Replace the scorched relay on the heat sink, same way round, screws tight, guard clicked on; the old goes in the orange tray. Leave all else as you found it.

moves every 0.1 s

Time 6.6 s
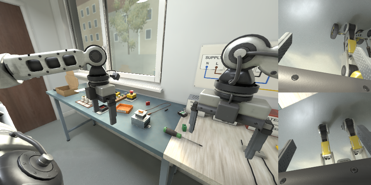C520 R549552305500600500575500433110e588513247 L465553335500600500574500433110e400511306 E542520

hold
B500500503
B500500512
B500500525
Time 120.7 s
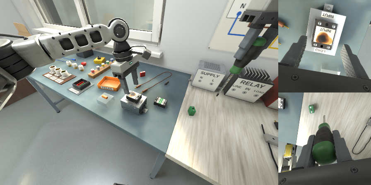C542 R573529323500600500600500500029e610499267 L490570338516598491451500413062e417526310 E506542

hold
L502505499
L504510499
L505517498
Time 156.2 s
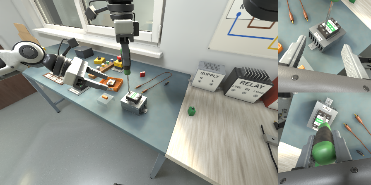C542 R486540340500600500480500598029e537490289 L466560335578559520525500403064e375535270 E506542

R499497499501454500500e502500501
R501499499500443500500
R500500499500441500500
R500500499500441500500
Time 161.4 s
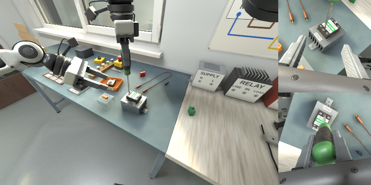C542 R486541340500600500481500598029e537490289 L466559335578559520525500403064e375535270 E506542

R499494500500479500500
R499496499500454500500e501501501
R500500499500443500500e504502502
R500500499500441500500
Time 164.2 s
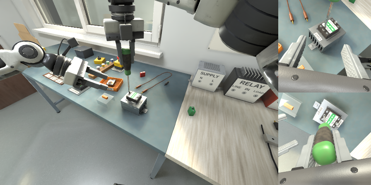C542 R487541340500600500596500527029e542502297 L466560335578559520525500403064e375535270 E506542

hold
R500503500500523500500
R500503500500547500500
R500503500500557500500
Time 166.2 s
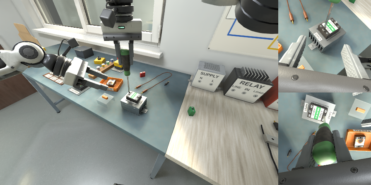C542 R486542339501600500400501496029e540494292 L466560335578559520525500403064e375535270 E506542

R499503501
R499503501500506501500
R499502501500524501500
R498502501501544501500
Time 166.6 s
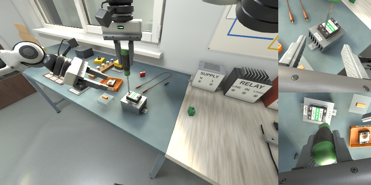C542 R486542340500600500402500518029e539493292 L466560335578559520525500403064e375535270 E506542

R498502502501554500500
R498502502500556500500
R499502502501557501500
R500502502501554501500e497493494
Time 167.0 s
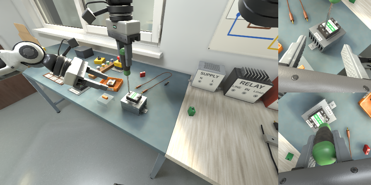C542 R486542340500600500442500582029e538492291 L466560335578559520525500403064e375535270 E506542

R500502502501536501500
R499502501500516500500
R499502501
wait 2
R499502501500501501500
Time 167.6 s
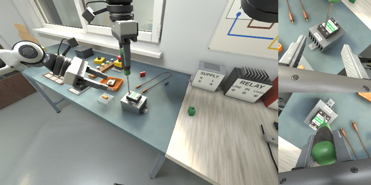C542 R486541340501600500459501591029e536490290 L466559335578559520525500403064e375535270 E506542

R499501501500499501500
R499497501
R499492500501495500500
R500492499501477501500
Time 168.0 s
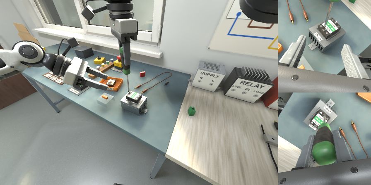C542 R485540340500600500455500589029e536490289 L466560335578559520525500403064e375535270 E506542

R502496498500456500500
R503499498500446500500
R503499498500445500500
R505498497500444500500
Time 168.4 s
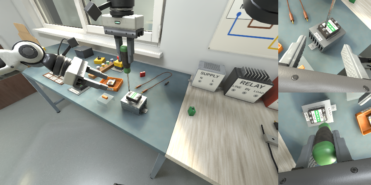C542 R487539339500600500408500538029e540491291 L466560335578559520525500403064e375535270 E506542

R506498496500444500500
R507498496500444500500
R507498496500444500500e511500502
R508498496500444500500
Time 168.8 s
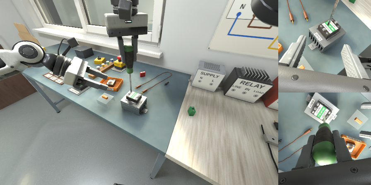C542 R489538338500600500409500458029e545492292 L466560335578559520525500403064e375535270 E506542

R508499496500444500500
R508500496500444500500
R508500496500444500500
R508500496500444500500
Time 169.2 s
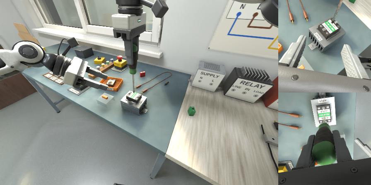C542 R493538336500600500470500405029e551494294 L466560335578559520525500403064e375535270 E506542

R507500497500444500500
R506501498500444499500
R506501498500444499500e507505503
R505501498499445500500e506504502
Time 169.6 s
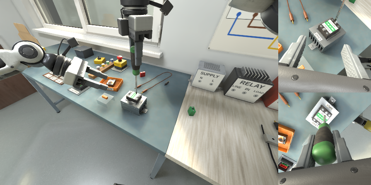C542 R496538335500600500550500413029e555497296 L466560335578559520525500403064e375535270 E506542

R504501499499445500500
R502501499500444500500
R501500500500444500500
R501500500500444500500
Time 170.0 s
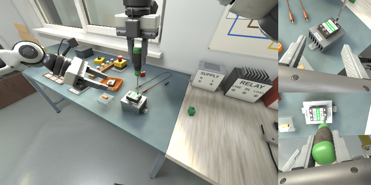C542 R497538334500600500597500477029e556500297 L466560335578559520525500403064e375535270 E506542

R500501501500447500500
R499502500500467500500
R499503500500488500500
R500505500
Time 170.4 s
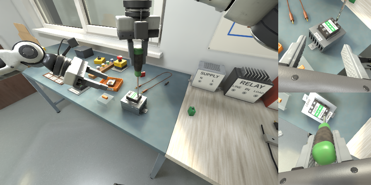C542 R497539335500600500596500527029e556502298 L466560335578559520525500403064e375535270 E506542

R500507500
R500505500500500500500
hold
hold
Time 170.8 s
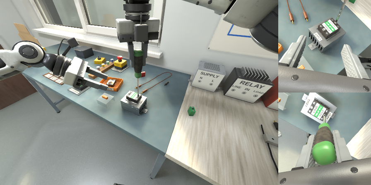C542 R497541335500600500596500528029e557503298 L466560335578559520525500403064e375535270 E506542

R500502500500524500500
R500502500500549500500e501493497
R501502499500559500500
R501502499500560500500
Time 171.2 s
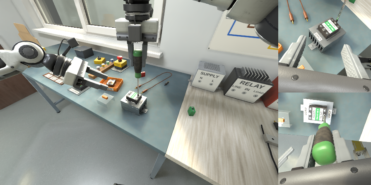C542 R497541334500600500596500473029e557500297 L466560335578559520525500403064e375535270 E506542

R500503499500560500500
R500503499500560500500
R499503499500560500500e500491495
R499503499500560501500
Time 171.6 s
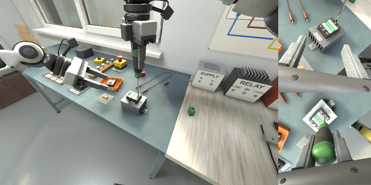C542 R497541334500600500541500409029e557497296 L466560335578559520525500403064e375535270 E506542

R499503499500560501500
R499503499500560501500
R498503500500560501500
R498503500500560500500e495489494
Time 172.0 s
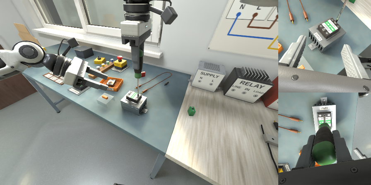C542 R497541334500600500456500410029e556494294 L466560335578559520525500403064e375535270 E506542

R498503500500560500500
R498503500500560501500
R498503501500560501500
R498503501500560501500
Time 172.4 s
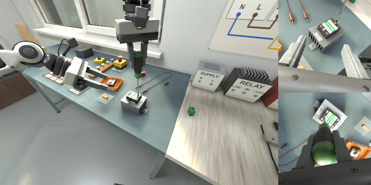C542 R496541334500600500403500476029e554489291 L466560335578559520525500403064e375535270 E506542

R498503501500560500500e492489492
R498503501500560500500
R498503501500561500500
R499503502501561501500
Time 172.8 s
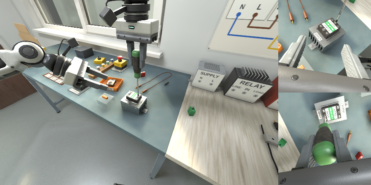C542 R496541334501600500420501560029e551485288 L466560335578559520525500403064e375535270 E506542

R499503502501560501500
R499502502500556500500
R499498502500536500500
R500494501501510501500
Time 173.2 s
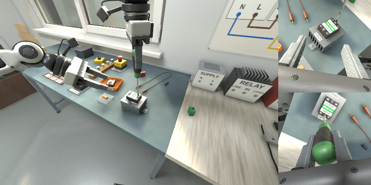C542 R496541334501600499480501598029e548482285 L466560335578559520525500403064e375535270 E506542

R500494500501478501500e503499499
R500497499500454500500e505504504
R499500499500443500500
R500500499500441500500
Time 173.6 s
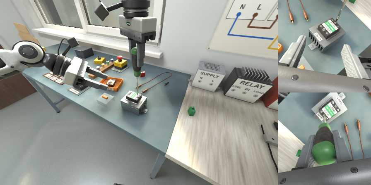C542 R496539334500600500433500574029e550483287 L466560335578559520525500403064e375535270 E506542

R501500499500441500500
R500499499500441500500
R501500499500441500500
R501500499500441500500
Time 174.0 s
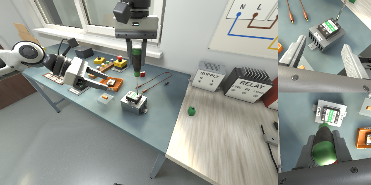C542 R496539334500600500400500496029e554488290 L466560335578559520525500403064e375535270 E506542

R501500500500441500500e504508505
R501500500500441500500
R501500500500441500500
R501500500500441500500
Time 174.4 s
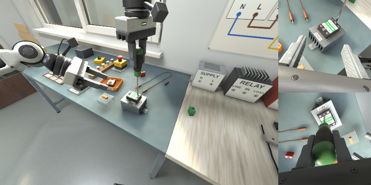C542 R497539334500600500439500421029e556492293 L466560335578559520525500403064e375535270 E506542

R501500500500440500500
R501500500500440500500
R500500501500441500500e501507504
R500500501500441500500
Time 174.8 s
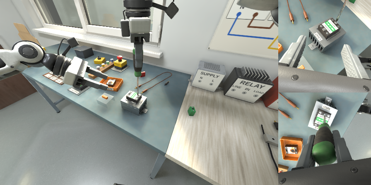C542 R497539334500600500522500402029e557496295 L466559335578559520525500403064e375535270 E506542

R500500501500441500500
R501500501500441500500
R500500501500441499500
R499499501500440499500
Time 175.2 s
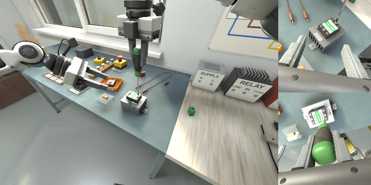C542 R497539334500600500589500454029e557500297 L466560335578559520525500403064e375535270 E506542

R499500501500440500500
R499500501500445500500e500504501
R500501500500465500500
R499502499
